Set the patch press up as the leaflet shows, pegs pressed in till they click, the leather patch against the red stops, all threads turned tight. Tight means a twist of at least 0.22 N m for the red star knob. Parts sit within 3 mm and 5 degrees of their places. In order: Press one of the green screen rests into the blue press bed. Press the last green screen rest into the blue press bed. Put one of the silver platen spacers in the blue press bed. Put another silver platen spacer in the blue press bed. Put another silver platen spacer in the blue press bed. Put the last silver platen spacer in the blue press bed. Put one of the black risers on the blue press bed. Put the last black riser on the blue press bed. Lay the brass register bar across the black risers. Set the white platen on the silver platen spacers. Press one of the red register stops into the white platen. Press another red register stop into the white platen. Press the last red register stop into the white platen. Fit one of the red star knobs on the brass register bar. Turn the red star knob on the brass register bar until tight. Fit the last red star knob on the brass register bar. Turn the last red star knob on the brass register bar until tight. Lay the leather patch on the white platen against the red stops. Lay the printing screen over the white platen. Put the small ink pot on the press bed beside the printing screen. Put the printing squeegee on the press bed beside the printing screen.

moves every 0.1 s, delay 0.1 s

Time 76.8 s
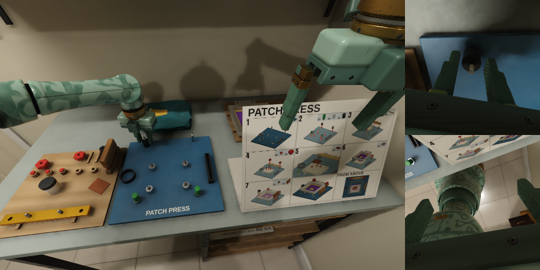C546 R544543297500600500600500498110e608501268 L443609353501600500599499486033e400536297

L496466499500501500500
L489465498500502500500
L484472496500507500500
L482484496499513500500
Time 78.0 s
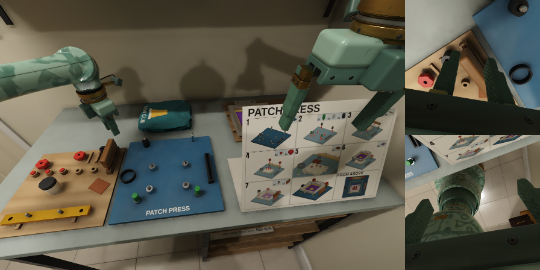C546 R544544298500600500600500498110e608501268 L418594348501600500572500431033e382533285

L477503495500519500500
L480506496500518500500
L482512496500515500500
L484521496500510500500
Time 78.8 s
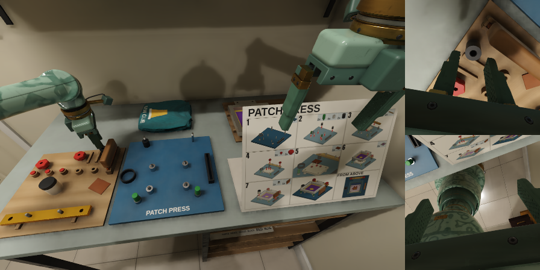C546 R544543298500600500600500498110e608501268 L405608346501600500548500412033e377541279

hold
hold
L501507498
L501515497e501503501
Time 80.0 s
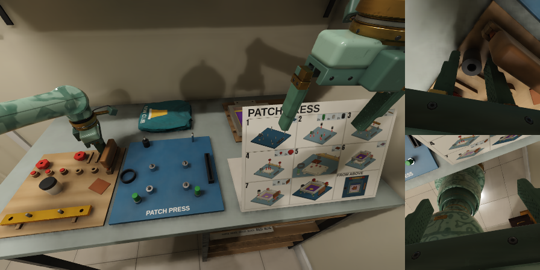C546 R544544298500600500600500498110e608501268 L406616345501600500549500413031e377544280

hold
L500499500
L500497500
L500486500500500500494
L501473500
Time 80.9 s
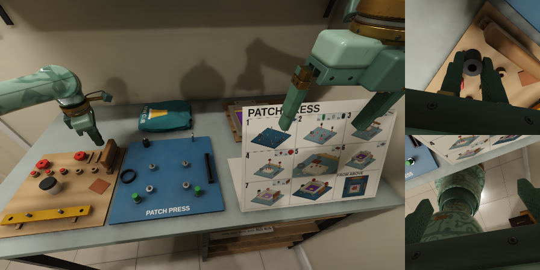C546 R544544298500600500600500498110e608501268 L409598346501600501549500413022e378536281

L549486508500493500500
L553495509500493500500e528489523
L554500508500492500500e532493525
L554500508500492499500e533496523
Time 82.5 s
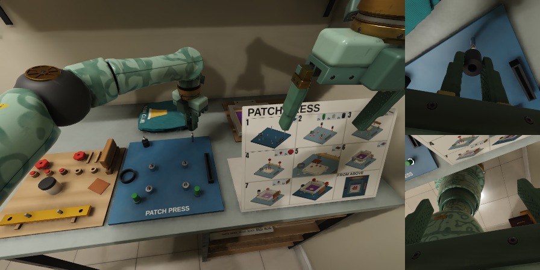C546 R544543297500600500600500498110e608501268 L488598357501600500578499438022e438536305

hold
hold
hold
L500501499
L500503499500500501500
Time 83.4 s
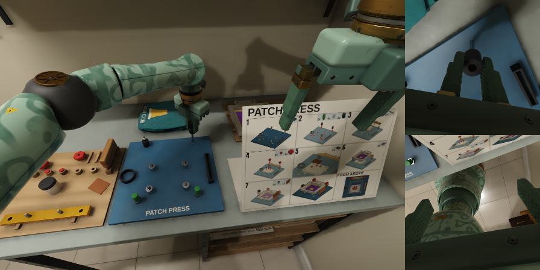C546 R544543297500600500600500498110e608501268 L488601357499600500578500438022e438537305

L500505499
L500505499
L500506499
L500508499
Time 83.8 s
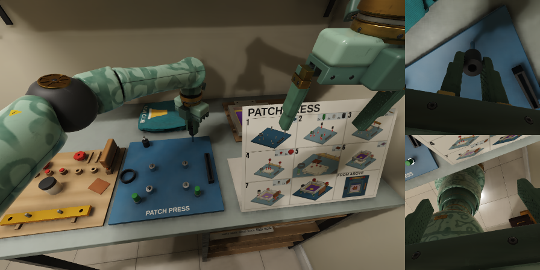C546 R544543298500600500600500498110e608501268 L488603357499600500578501438022e438538305

L500510499
L500507498
L500504498e502499500
L500505498
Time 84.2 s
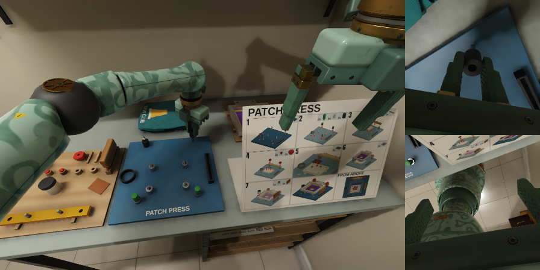C546 R544543297500600500600500498110e608501268 L488606357500600500578500438022e439539305

L500505498
L500506498
L500506498
L500506498
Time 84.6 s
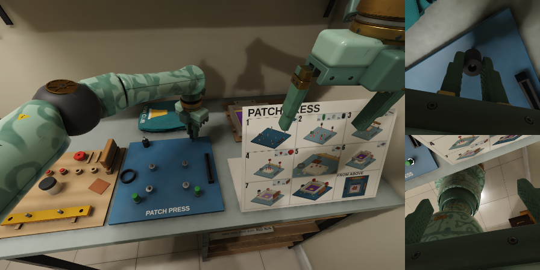C546 R544544298500600500600500498110e608501268 L488609357500600500578500438022e439540305

L500505498
L500505498
L500506498
L500506498
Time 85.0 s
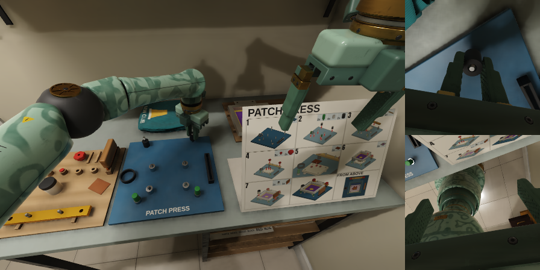C546 R544544298500600500600500498110e608501268 L488611358499600500578501438022e440542305

L500506498
L500505498
L500504498
L500503498
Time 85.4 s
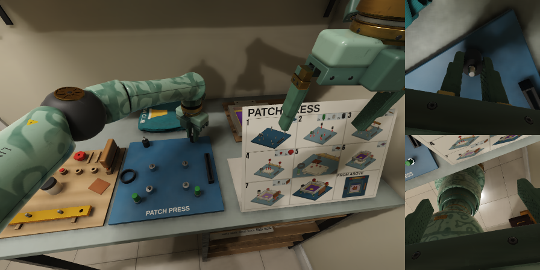C546 R544544298500600500600500498110e608501268 L488613358500600500578500438022e440543305

hold
hold
L500499499500500500500
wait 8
L500499499500500500510
hold
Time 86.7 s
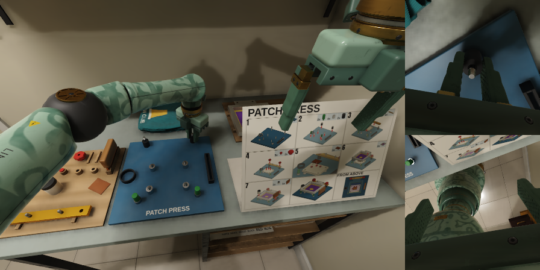C546 R544544298500600500600500498110e608501268 L488614358499600500578500438022e440544305

hold
hold
L500496500
L500488499
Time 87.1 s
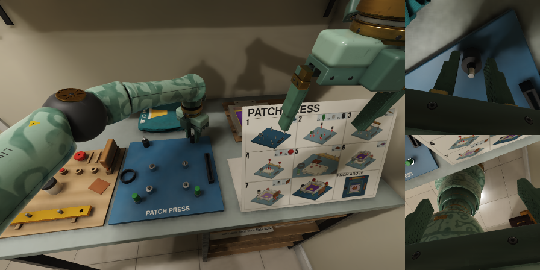C546 R544544298500600500600500498110e608501268 L488613358499600500578500438032e440543305

L500479498
L500471499
L493473495499502500500
L477485483499505500500
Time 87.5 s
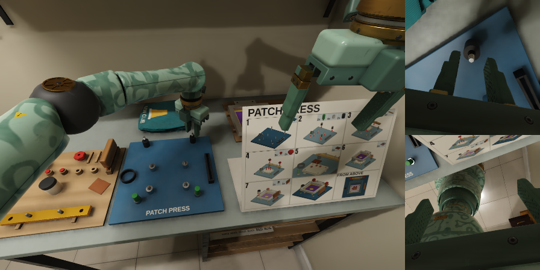C546 R544544298500600500600500498110e608501268 L487603357499600500578500437032e437537305

L462496473500508500500
L456501468500510499500
L456502467499511499504
L456502467499511500500e448494483
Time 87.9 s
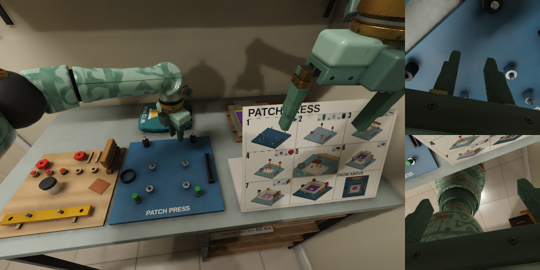C546 R544544298500600500600500498110e609501268 L470602344500600500568500427036e412534302

L456502467499510501500
L456502467499510500500
L456502467499510500500
L455502467499510500500
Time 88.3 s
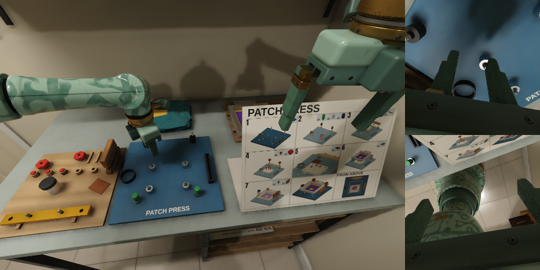C546 R544544298500600500600500498110e609501268 L451603331500600501556500417036e391533291

L455502467499511501500
L456502467499511501500
L456502467499510500500
L455502467499510500500
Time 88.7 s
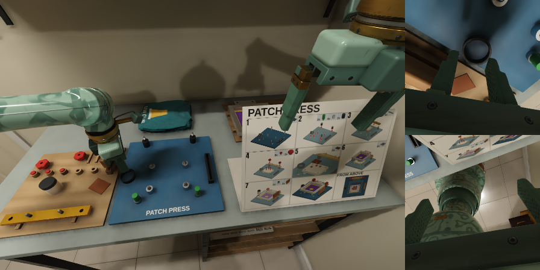C546 R544544298500600500600500498110e608501268 L431604317501600501543500410036e373535275

L455502467499511501500
L456502467499511501500
L456503467499511500500
L455503467499512500500
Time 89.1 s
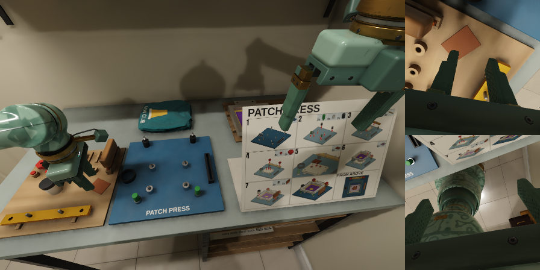C546 R544544298500600500600500498110e608501268 L412605304501600500528500404036e361538253

L456503468500512500500
L460503470500510501500
L466504474499508501500
L475505481
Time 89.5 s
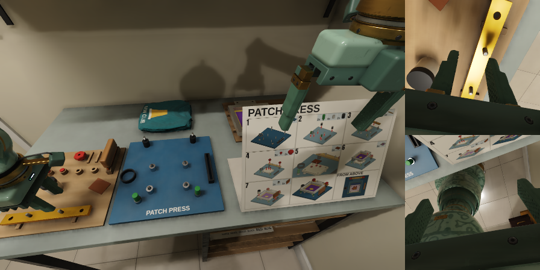C546 R544544298500600500600500498110e609501268 L395606291501600501512501401036e357540230

L485505489
L493503495
hold
hold
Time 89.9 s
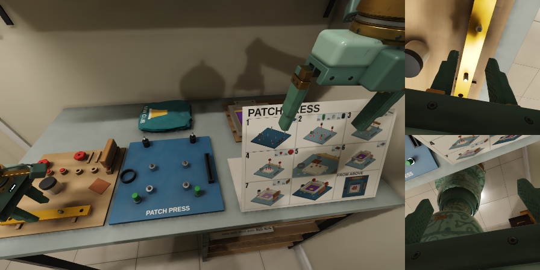C546 R544544298500600500600500498110e608501268 L391607288501600500512500401036e357541225

L499509500500501500500
L499517500
L499519499
L499516499500500499500
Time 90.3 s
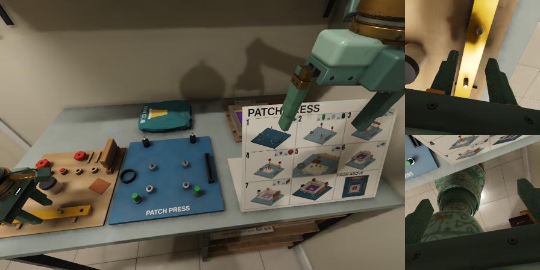C546 R544544298500600500600500498110e608501268 L391613288501600500511500401036e357541226

L500511500
L500507500500500500500
hold
hold
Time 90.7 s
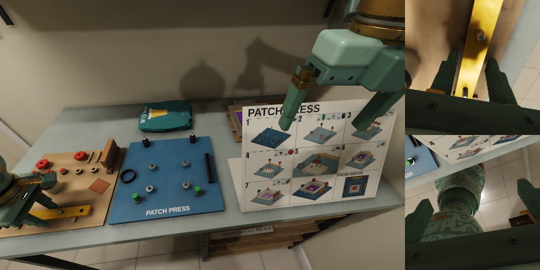C546 R544544298500600500600500498110e608501268 L391617288501600500511500401036e357541227

hold
L500500500500500500480
hold
hold
hold
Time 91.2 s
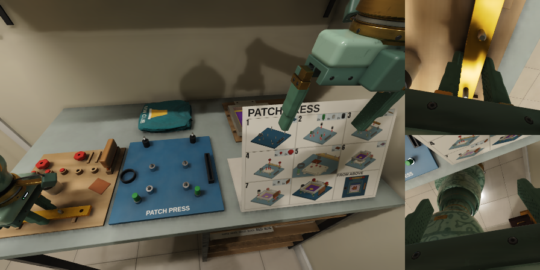C546 R544544298500600500600500498110e608501268 L391617289501600500511500401026e357541227

L500493499
L500481499
L504467503
L511457509
L520461517
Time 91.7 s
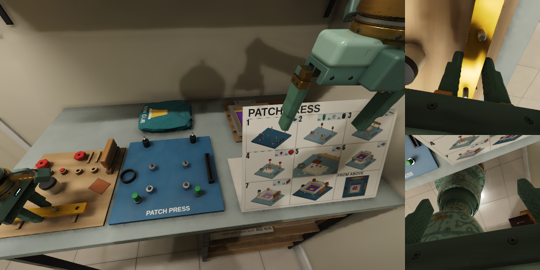C546 R544544298500600500600500498110e609501268 L392608289502600500511500401026e357540227

L531474527
L538485533
L541492535501500500500e512491558
L542495535
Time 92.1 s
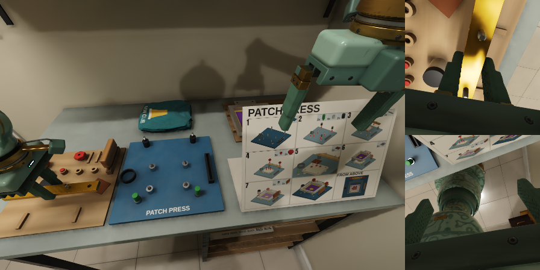C546 R544544298500600500600500498110e608501268 L405598301501600499511499401026e360538248

L541496535
L541498534
L541498535
L541498535501500500500
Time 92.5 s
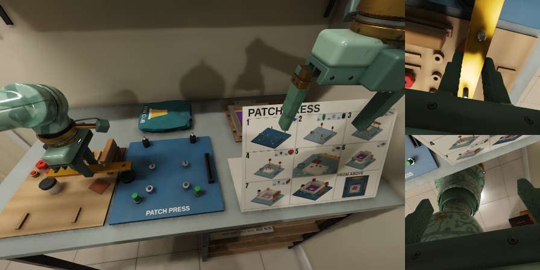C546 R544544298500600500600500498110e608501268 L423597316501600499511499401026e370535271

L542498534
L541498534501500500500
L541498535
L539499534
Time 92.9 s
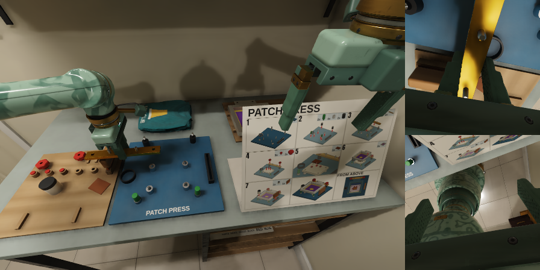C546 R544544298500600500600500498110e608501268 L441597331500600499511499401026e386534288

L536500531
L529501525501500500500
L521502517
L512502510
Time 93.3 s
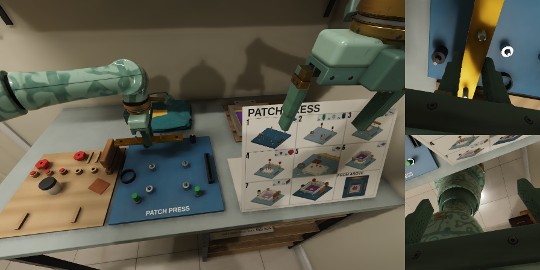C546 R544544298500600500600500498110e608501268 L455599342500600499511499401026e400535297

L504500505
hold
hold
hold
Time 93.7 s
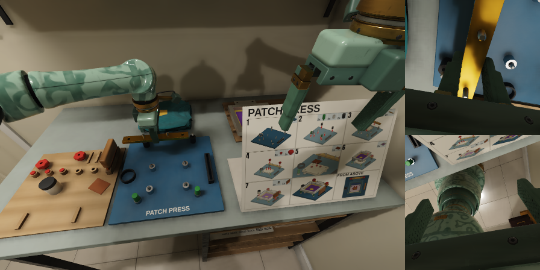C546 R544544298500600500600500498110e608501268 L457599345500600500511500401026e402536298

L500498500
L502499502
L503500503
L504500503
L503500503
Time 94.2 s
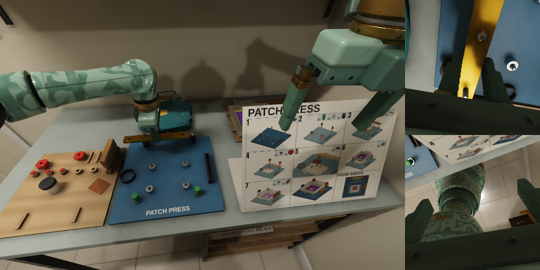C546 R544544298500600500600500498110e608501268 L458600346500600500511500401026e404536299

L503500504
L503499504
L503499504
L504500503
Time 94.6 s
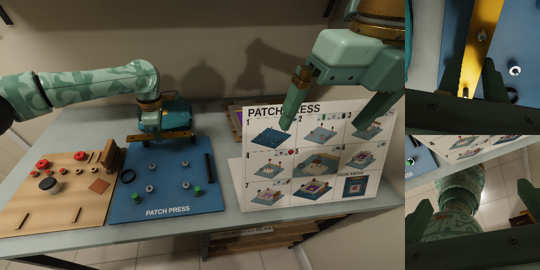C546 R544544298500600500600500498110e608501268 L460601348500600500511500401026e406537300

L504500503
L503499504
L503499504
L503499504
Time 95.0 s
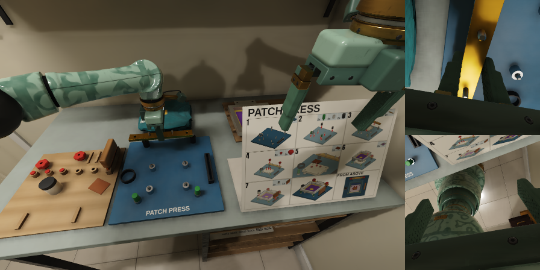C546 R544544298500600500600500498110e608501268 L461601350500600500511500401026e408538300

L503499503
L503500503
L503500503
L504500504
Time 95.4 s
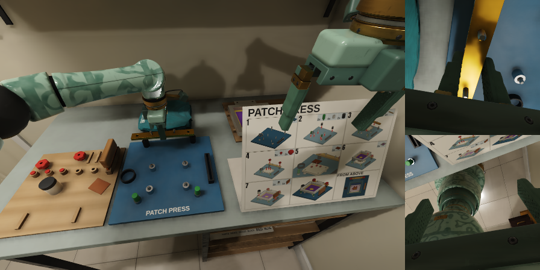C546 R544544298500600500600500498110e608501268 L463602351500600500511500401026e410538301

L503499504
L503499503
L503500503
L503501503
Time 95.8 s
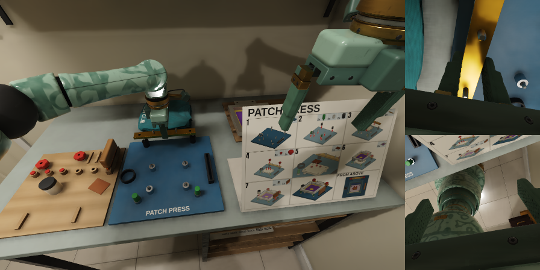C546 R544544298500600500600500498110e608501268 L464603353501600500511500401026e413539302

L503501503
L503501503
L502501502
L501502500
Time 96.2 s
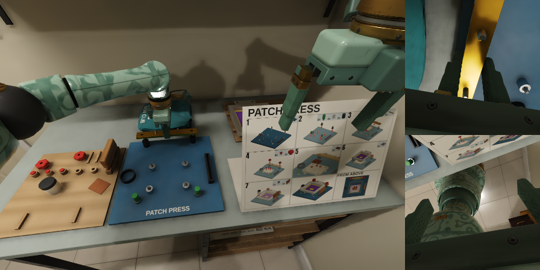C546 R544544298500600500600500498110e608501268 L465604355501600500511500401026e415540303

L500504499e502499501
L499504499
L499503499
L500504499
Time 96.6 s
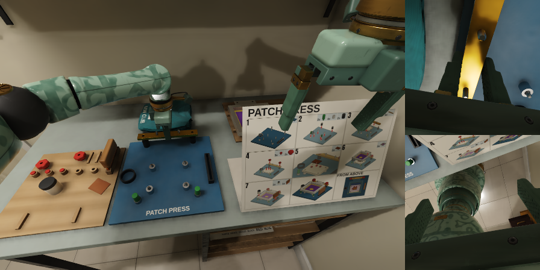C546 R544544298500600500600500498110e608501268 L465607355501600500511500401026e415541303

L500504499
L500503499
L500503499
L500504499
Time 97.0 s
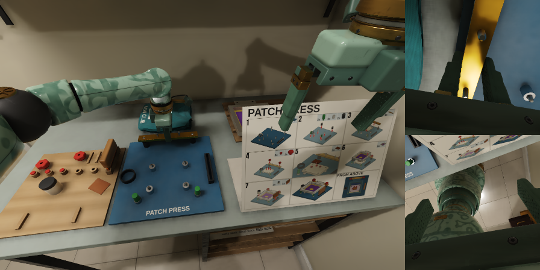C546 R544544298500600500600500498110e608501268 L465609355500600500511500401026e416542303

L500504500
L500504499
hold
L500499500500500500500
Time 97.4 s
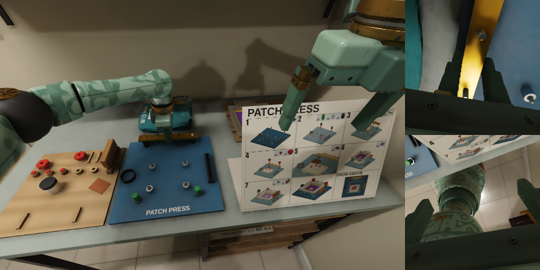C546 R544544298500600500600500498110e608501268 L465609355500600500511500401026e416542303

hold
hold
L499498499
hold
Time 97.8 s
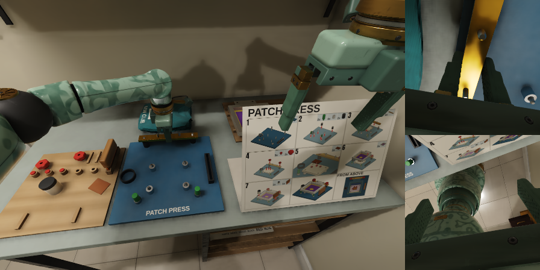C546 R544544298500600500600500498110e608501268 L465609355500600500511500401026e416542303

hold
L500498499499500500500
L500497499
hold
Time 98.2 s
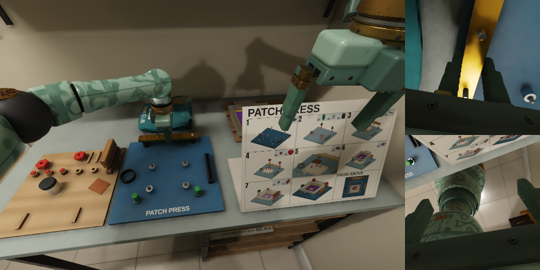C546 R544544298500600500600500498110e608501268 L465609355500600499511499401026e416542303

L500499500
L500501500
L500503499
L500503499
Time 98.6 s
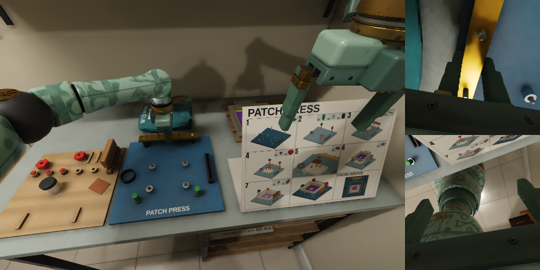C546 R544544298500600500600500498110e608501268 L465610355501600500511499401026e416543303

hold
L500500499
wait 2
L500498500500500500500
hold
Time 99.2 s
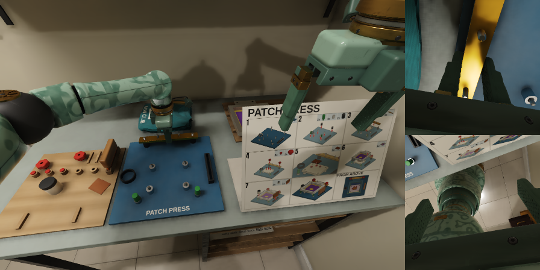C546 R544544298500600500600500498110e608501268 L465610355501600499511499401026e416543303

hold
hold
L500499499500500500510
L500499499500500500508
hold
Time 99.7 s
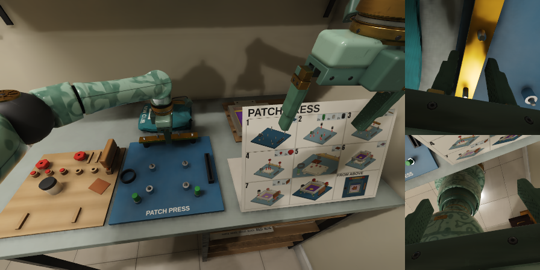C546 R544544298500600500600500498110e608501268 L465610355501600499511499401034e416543303

L500486499500500501500
L500468499
L497465489
L494475473
